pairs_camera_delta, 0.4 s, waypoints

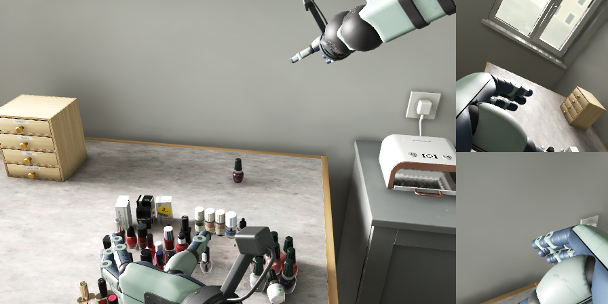R 178 -210 912, -52 19 83, 77 -30 56, 81, tips 13 -10 103, 18 89 104, 3 90 105, -11 90 102. L -76 99 468, -5 -34 94, 100 -7 3, 81, tips 13 10 103, 18 -89 104, 3 -89 105, -11 -90 102. Camera 665, 0 -88 -48

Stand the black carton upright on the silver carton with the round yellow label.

R: position x=+0 y=+38 z=+21 | L: position x=+1 y=+39 z=+21
